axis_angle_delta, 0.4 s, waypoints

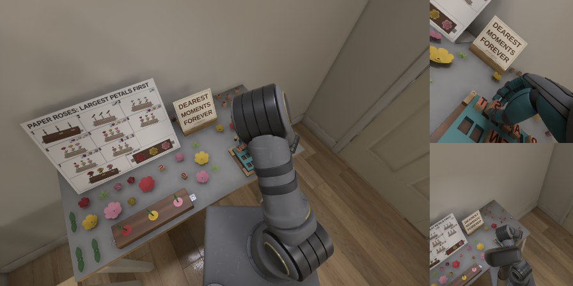R 441 46 60, 6 21 -97, 86 49 16, 15, tips 13 25 104, 20 52 106, 5 52 105. Base. Head 1 57. Camera 9 160 737, 54 1 -84, 1 -100 0

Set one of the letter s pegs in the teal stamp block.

position: 0.0 -0.2 -0.8; rotation: 0.47 -0.86 -0.19 0.2; gripper: 0.1; thumb: 0.1 1.4 -0.4; index: -0.1 -0.7 -0.2; middle: 0.0 -0.6 -0.2
